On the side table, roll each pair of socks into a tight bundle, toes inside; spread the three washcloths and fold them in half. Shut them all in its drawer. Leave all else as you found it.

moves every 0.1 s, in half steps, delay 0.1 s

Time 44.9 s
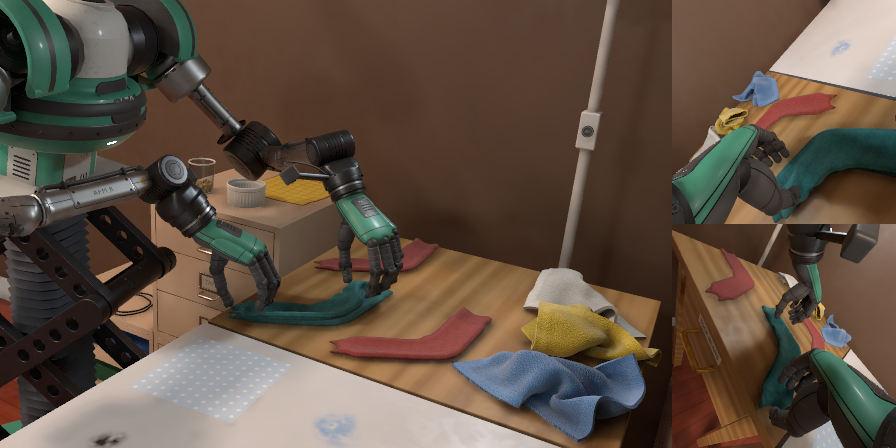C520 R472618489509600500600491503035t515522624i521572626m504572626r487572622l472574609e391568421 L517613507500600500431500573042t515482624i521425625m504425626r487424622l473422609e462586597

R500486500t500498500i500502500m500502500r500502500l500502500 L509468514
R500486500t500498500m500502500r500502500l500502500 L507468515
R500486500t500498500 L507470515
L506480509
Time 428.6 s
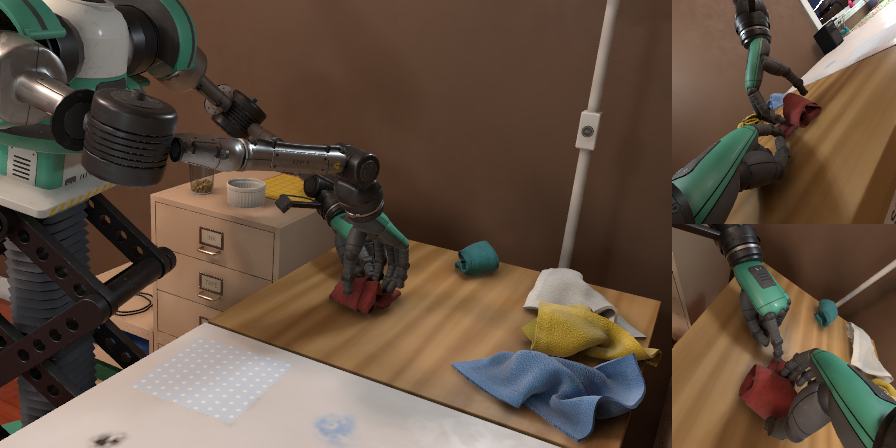C520 R518616505488598487567518572062t515509625i521585625m504586625r487585622l472587609e443548444 L519629535522590462454543578000t533422594i529390621m506459564r490463559l478462554e449578637

R506494507
R508492507
R508492509498500502500t500501500r500498500l500499500
R508492507m500499500r500499500
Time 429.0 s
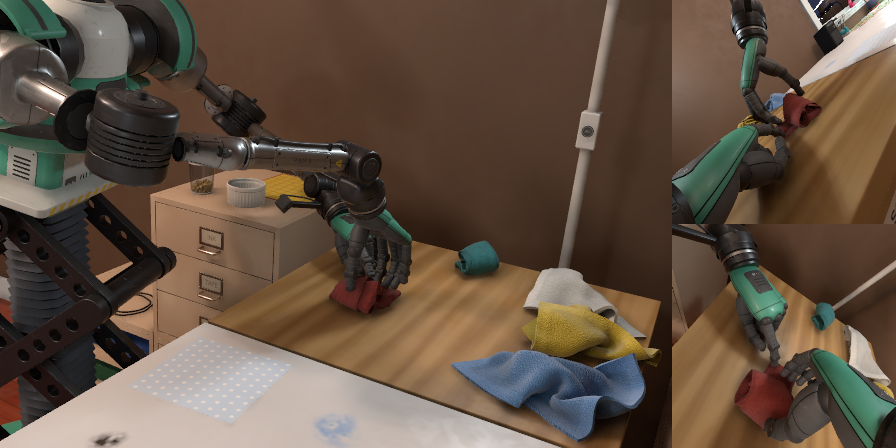C520 R519615507489599488568517572062t515508625i521585625m504585625r487585622l473588610e443548445 L519629535522590462454543578000t533422594i529390621m506459564r490463559l478462554e449578637

R506492507t500501500m500499500r500499500
R506494509t500505500i500497500m500499500r500495500l500495500
R508494509t500501500i500498500m500498500r500499500l500499500
R508494509t500504500i500498500r500495500l500495499
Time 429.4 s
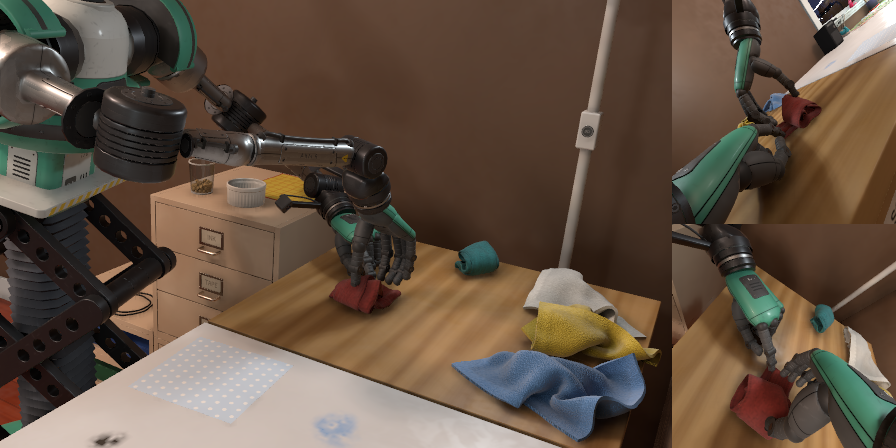C520 R521614509488598487567518572057t515512625i521583625m504584625r487582622l473584610e445548448 L519629535522590462454543578000t533422594i529390621m506459564r490463559l478462554e449578637

R508494509502500498500t499500500r500501500l500501499
R508494509m500499500
R508494509r500501500l500502500
R508494511502500498500i500499500m500499500r500501500 L497494505
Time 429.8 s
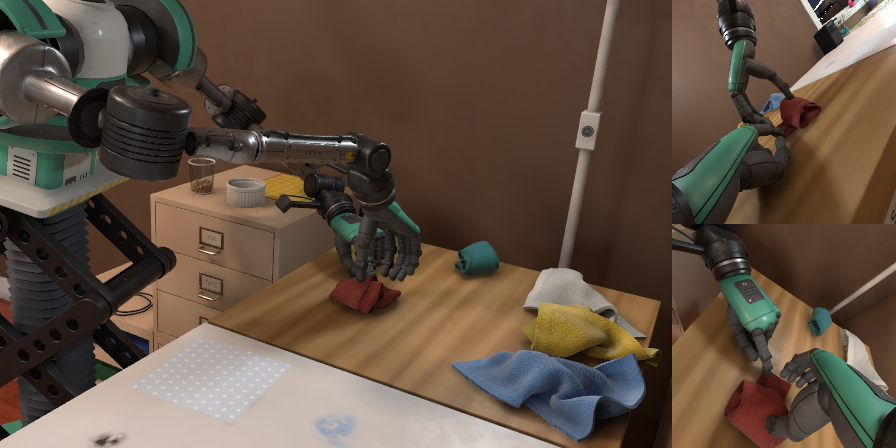C520 R522613511489599488568517572056t515512625i521582625m504583625r487582622l473584609e446548449 L519629535522590462454543578000t533422594i529390621m506459564r490463559l478462554e449578637

R508496511i501500500r500499500l500499500 L492490510
R508498511502500498500t501505500i500498500m500499500r500495500l500495500 L490490512
R508498511504500497500t500502500m500498500r500499500l500499500 L490488512
R508496509t501504500i500498500r500496500l500496500 L490488512
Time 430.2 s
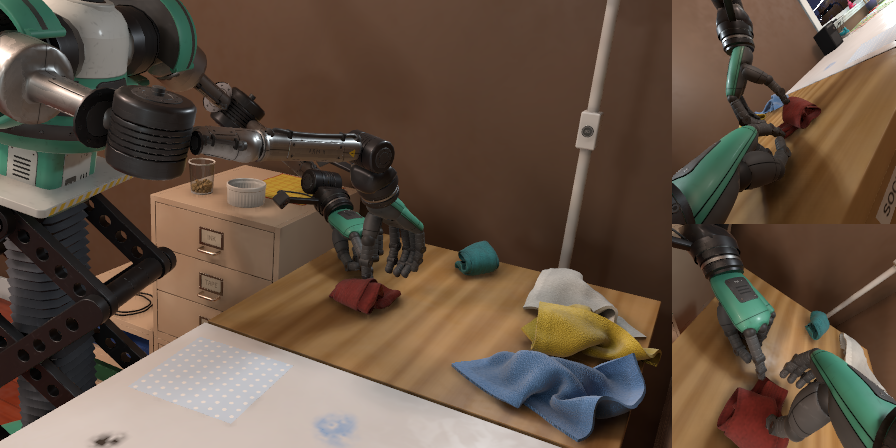C520 R524612513490599489568515572053t515514625i521581625m504582625r487579622l473581609e447548451 L517627537522590462454543578000t533422594i529390621m506459564r490463559l478462554e448577639

R508496509502500498500t500500499m500498500r500501500l500501500 L488488513
R508498509502500498500t500499500i500499500 L487486515
R508500509504500497500t500499500r500501500l500501500 L486480519
R508502509i500499500m500499500 L484478520
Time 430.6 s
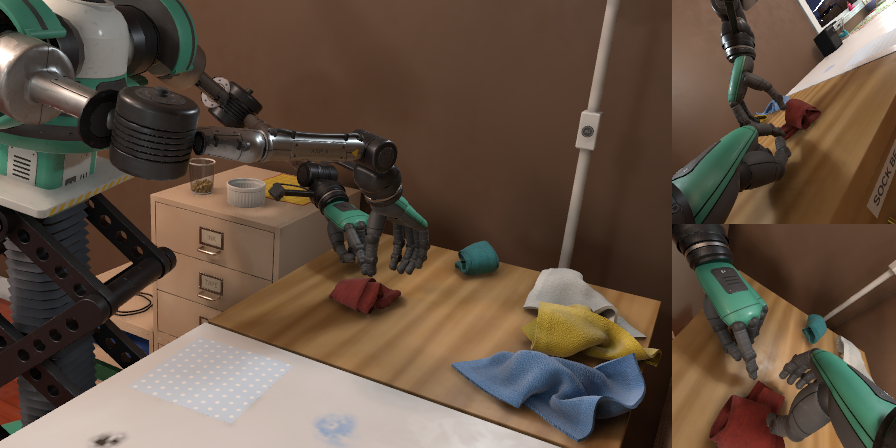C520 R527612515492599491568512572051t515514624i521580626m504580625r487580622l473581609e448549453 L514624541522590463454544578000t533422594i529390621m506459564r490463559l478462554e446573644

R508502509504500497500r500499500l500499500 L480480521
R508500509t500505500i500497500m500499500 L482480522
R506500509502500498500t500501500i500499500m500499500 L484480522
L490488512
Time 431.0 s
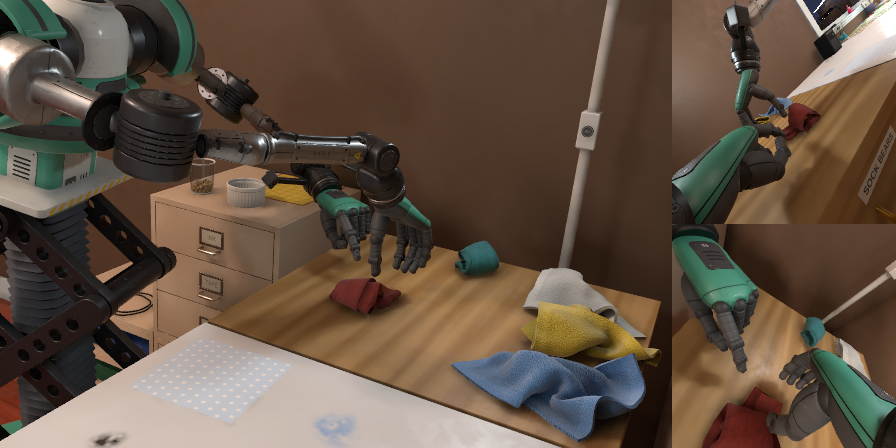C520 R528612517493599493568510572047t515516624i521578626m504579625r487579622l473581609e448549454 L511620545522590463454543578000t533422594i529390621m506459564r490463559l478462554e444569648

Rt500499500
R502498500
hold
R500498500
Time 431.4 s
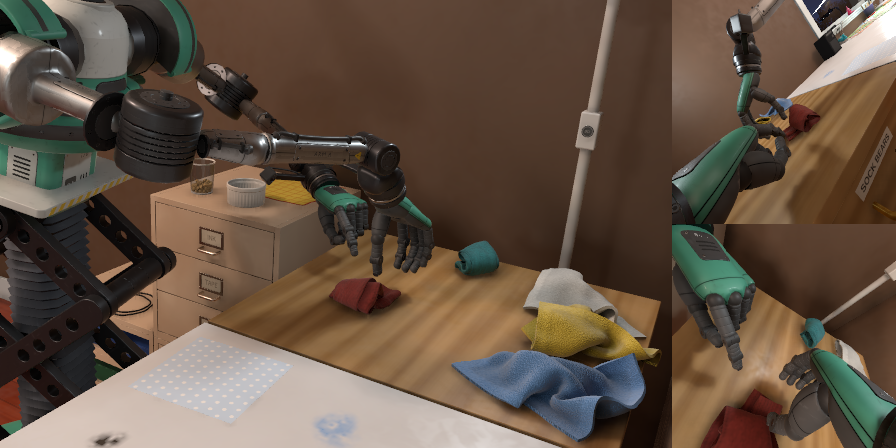C520 R529612517493600493568510572047t515516624i521578626m504578625r487579622l473581609e448550455 L510619546522590463454543578000t533422594i529390621m506459564r490463559l478462554e443567650

R498498498t500497500i500503500m500503500r500503500l500503500 L501496504
R490494492502500500500 L509484525500498500500
R481490486m500502500r500502500 L518472545502496502500
R478488482502500498500t500496500i500504500m500504500r500504500l500503500 L522466555502496502500
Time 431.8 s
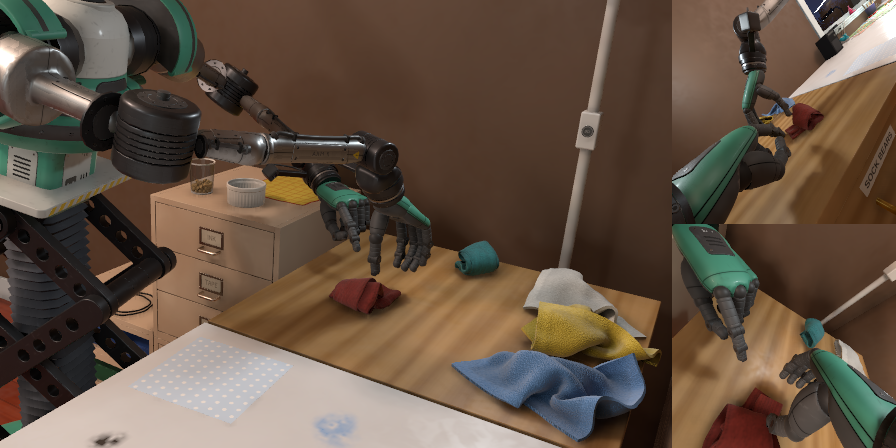C520 R527611516494600494568509573053t515513624i521581626m504581625r487581622l472583609e447549452 L512616551522590463453543577000t533422594i529390621m506459564r490463559l478462554e443562652

R478488482t500497500i500502500m500502500r500502500l500502500 L522466557502496502500
R477488480t500494500i500505500m500506500r500505500l501503501e484488471 L524466556502494502500
R477488480502500500500t500498500i500502500m500502500r500502500l500502500e484488471 L524466556502494502500
R478488482t500494500i500506500m500506500r500506500l500505499 L524466556502494502500
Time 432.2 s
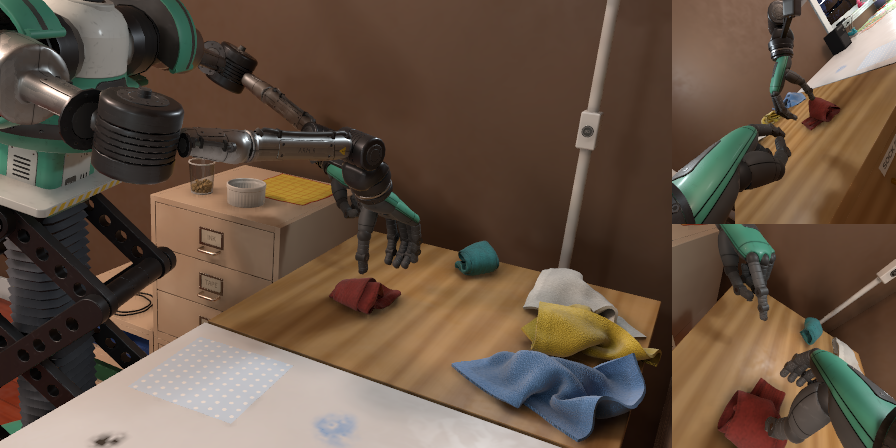C520 R523609512495600494568508573061t515509624i521585626m504585625r487585622l473588610e444548447 L517610561523591465450541576000t533422594i529390621m506459564r490463559l478462554e442553656

R478492482t500497500i500502500m500502500r500503500l500502499 L524468556503494504500
R483496485502500500500t500494500i500506500m500506500r500506500l499507498 L524466558503494504500
R485504489t500497500i500503500m500502500r500502500l499504499 L524466558502494502500
R488508490502500498500t500494500i500506500m500506500r500506500l499507497 L524464558502494502500
